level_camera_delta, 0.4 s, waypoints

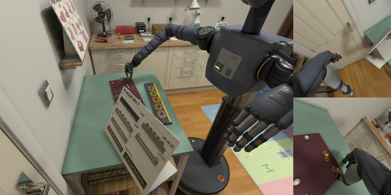R -135 679 1154, 0 100 0, -73 0 69, 12, tips 15 28 124, 15 66 126, 6 43 74, -10 40 66, -21 39 60. L 256 292 242, 0 100 0, 93 0 37, 96, tips 15 12 123, 21 -106 124, 4 -106 125, -13 -107 122, -28 -104 102. Base. Camera 718, 2 62 78, 100 -3 0

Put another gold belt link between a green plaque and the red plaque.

R499514499500499500501t500500500i499499500m500500500r500500500l500500500 L501500500 B500500500
